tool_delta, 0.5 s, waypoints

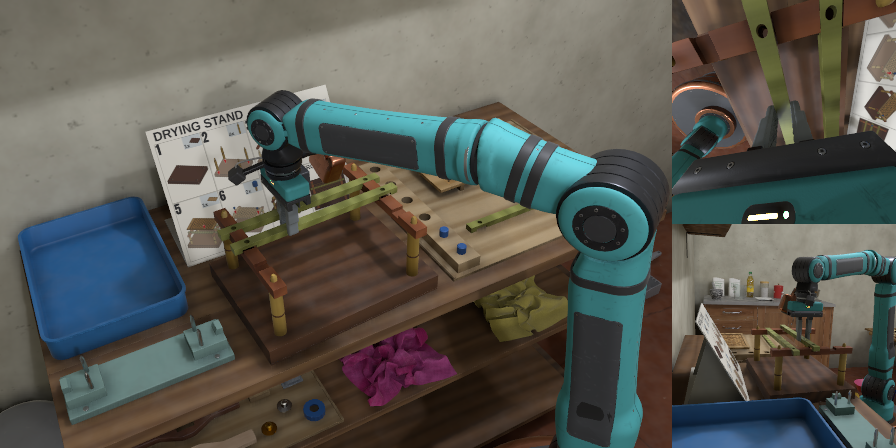R -121 791 1013, 0 100 0, -51 0 86, 19. Base. Camera 975, -2 62 79, 100 4 0

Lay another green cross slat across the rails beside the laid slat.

R500500512500500500481 B500500500
